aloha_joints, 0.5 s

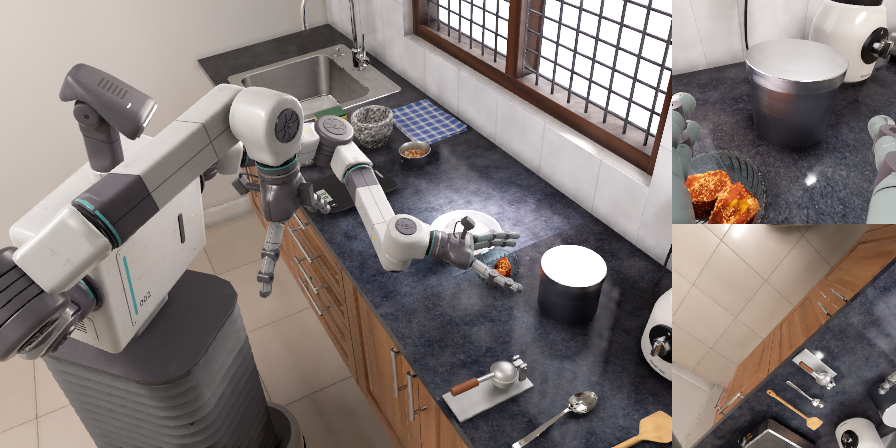R joints 150 29 -97 101 135 -98 -17, 484 -72 375, 0 0 -100, 0 100 0, 126, tips 0 -102 126, 12 102 129, -12 102 129. L joints 78 51 -90 101 -9 -60 -171, 781 280 105, 95 18 -26, 19 -98 0, 126, tips 0 75 145, 12 -74 147, -12 -74 147. Torso joints 189. Camera 867 -697 995, -35 71 -62, 93 35 -12
[1.359, 0.899, -1.565, 1.761, -0.158, -1.055, -2.988, 1.00, 0.000, 0.075, 0.145, 0.012, -0.074, 0.147, -0.012, -0.074, 0.147, 2.616, 0.504, -1.701, 1.763, 2.348, -1.714, -0.305, 1.00, 0.000, -0.102, 0.126, 0.012, 0.102, 0.129, -0.012, 0.102, 0.129, 0.189]

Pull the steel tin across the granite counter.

[1.485, 0.741, -1.746, 1.451, -0.143, -0.911, -2.847, 1.00, 0.000, 0.075, 0.145, 0.012, -0.074, 0.147, -0.012, -0.074, 0.147, 2.620, 0.505, -1.700, 1.763, 2.350, -1.716, -0.304, 1.00, 0.000, -0.102, 0.125, 0.012, 0.102, 0.128, -0.012, 0.102, 0.128, 0.188]
